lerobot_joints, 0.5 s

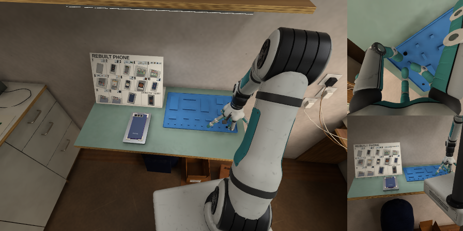R joints 27 33 114 0 33 -12, 488 -214 50, 0 -1 -100, 97 -25 0, 26, tips 0 -21 133, 113 -37 129, 12 17 133, -12 17 132, -112 -37 129. Torso joints 818. Base. Camera 16 173 817, 60 -10 -80, -17 -99 0
{"j1.pos": 26.5, "j2.pos": 32.9, "j3.pos": 114.3, "j4.pos": -0.5, "j5.pos": 32.6, "j6.pos": -11.6, "grip.pos": 16, "thumb_x.pos": 0.0, "thumb_y.pos": -21.0, "thumb_z.pos": 133.0, "index_x.pos": 112.8, "index_y.pos": -36.8, "index_z.pos": 128.9, "middle_x.pos": 11.9, "middle_y.pos": 16.8, "middle_z.pos": 132.5, "ring_x.pos": -12.3, "ring_y.pos": 16.8, "ring_z.pos": 132.4, "little_x.pos": -112.4, "little_y.pos": -36.6, "little_z.pos": 129.2, "t1.pos": 818.3, "forward.pos": 0.0, "left.pos": 0.0, "turn_left.pos": 0.0}

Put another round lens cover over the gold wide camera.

{"j1.pos": 26.4, "j2.pos": 34.1, "j3.pos": 114.2, "j4.pos": -0.5, "j5.pos": 31.5, "j6.pos": -11.4, "grip.pos": 10, "thumb_x.pos": 0.0, "thumb_y.pos": -15.6, "thumb_z.pos": 132.4, "index_x.pos": 112.3, "index_y.pos": -36.4, "index_z.pos": 129.5, "middle_x.pos": 9.4, "middle_y.pos": 13.3, "middle_z.pos": 132.5, "ring_x.pos": -9.8, "ring_y.pos": 13.3, "ring_z.pos": 132.4, "little_x.pos": -112.1, "little_y.pos": -36.5, "little_z.pos": 129.7, "t1.pos": 818.3, "forward.pos": 0.2, "left.pos": 0.0, "turn_left.pos": 0.0}
